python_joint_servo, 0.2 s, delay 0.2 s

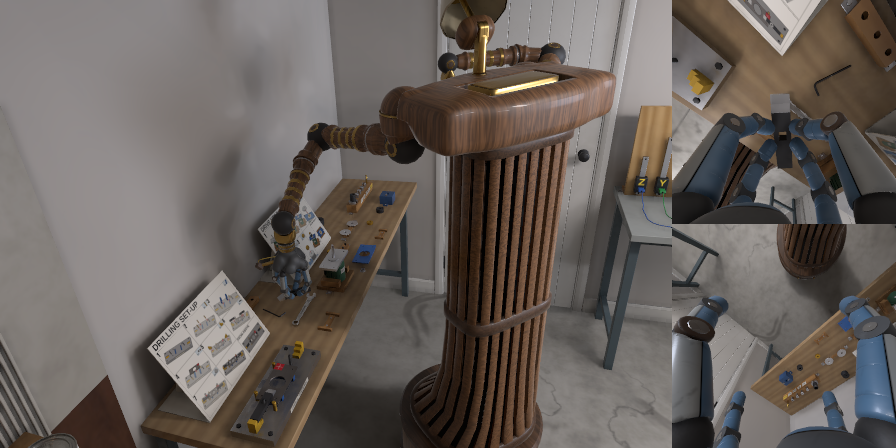R joints 63 104 -77 131 109 -90 25, 497 -230 531, 0 0 -100, 71 71 0, 195, tips 0 -110 179, 109 0 179, 0 109 179, -109 0 179. L joints 9 85 123 122 -66 -66 85, 268 621 154, 0 0 -100, 73 68 0, 28, tips 0 23 177, 26 -5 177, 3 -25 176, -21 4 176. Torso joints 526. Base. Camera -1193 1048 1195, 82 -35 -46, -43 -90 -8
right.servo_j([1.092, 1.820, -1.349, 2.289, 1.901, -1.571, 0.439])
right.gripper.move(0.195)
right.move_thumb(0.000, -0.110, 0.179)
right.move_index(0.109, 0.000, 0.179)
right.move_middle(0.000, 0.109, 0.179)
right.move_ring(-0.109, 0.000, 0.179)
left.servo_j([0.160, 1.484, 2.146, 2.137, -1.158, -1.151, 1.481])
left.gripper.move(0.028)
left.move_thumb(0.000, 0.023, 0.177)
left.move_index(0.026, -0.005, 0.177)
left.move_middle(0.003, -0.025, 0.176)
left.move_ring(-0.021, 0.004, 0.176)
torso.move(0.526)
base.move(0.000, 0.000, 0.000)

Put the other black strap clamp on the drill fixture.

right.servo_j([1.091, 1.819, -1.352, 2.288, 1.898, -1.570, 0.439])
left.servo_j([0.388, 1.420, 2.135, 2.074, -1.135, -1.170, 1.597])
left.gripper.move(0.013)
left.move_thumb(0.002, 0.006, 0.167)
left.move_index(0.003, 0.014, 0.163)
left.move_middle(-0.015, -0.004, 0.163)
left.move_ring(-0.003, -0.014, 0.165)
torso.move(0.527)
